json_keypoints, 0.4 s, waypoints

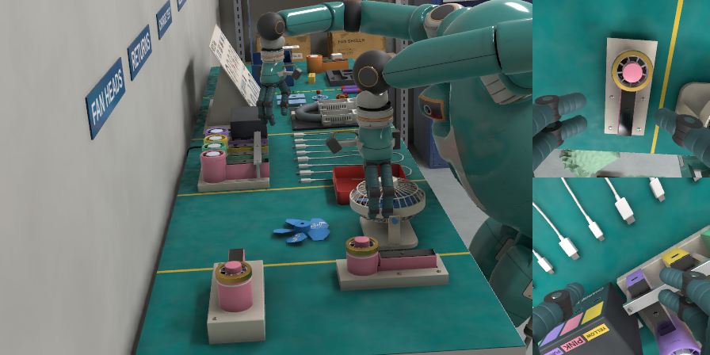R 508 -298 116, -1 0 -100, 50 87 0, 70, tips 0 -44 144, 12 43 145, -12 43 145. L 358 435 148, 0 0 -100, 1 -100 0, 59, tips 0 38 137, 12 -39 139, -12 -39 139. Base. Camera 540 1657 661, 0 -94 -34, -100 2 -6
{"right": {"points": [508.9, -298.4, 236.1, 485.9, -337.3, 116.2, 530.5, -259.5, 115.9], "thumb": [0.0, -43.6, 143.6], "index": [11.5, 43.2, 144.9], "middle": [-11.5, 43.1, 145.4]}, "left": {"points": [357.3, 435.5, 268.4, 358.2, 395.3, 148.6, 357.6, 474.8, 148.3], "thumb": [0.0, 38.0, 137.2], "index": [11.5, -38.7, 138.8], "middle": [-11.5, -38.5, 138.5]}, "base": [0.0, 0.0, 0.000]}

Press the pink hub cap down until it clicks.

{"right": {"points": [509.3, -298.3, 235.4, 486.3, -336.9, 115.6, 530.6, -259.6, 115.3], "thumb": [0.0, -43.3, 144.0], "index": [11.5, 43.1, 145.0], "middle": [-11.5, 43.0, 145.4]}, "left": {"points": [356.7, 438.1, 271.5, 357.1, 398.0, 151.6, 356.5, 477.7, 151.4], "thumb": [0.0, 38.1, 137.0], "index": [11.5, -38.7, 139.0], "middle": [-11.5, -38.9, 138.7]}}
